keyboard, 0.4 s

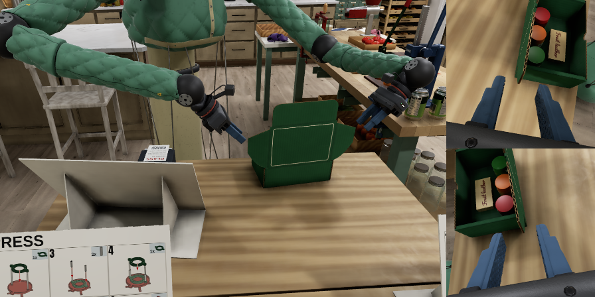R 40 458 892, 67 73 12, 18 0 -98, 36. L 441 459 963, -67 73 -11, -17 0 99, 36. Base. Camera 1449, -1 49 87, 100 2 0

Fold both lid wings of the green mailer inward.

R> d28 f31 w4 i1 e1 L> a27 f32 s7 i1 q1
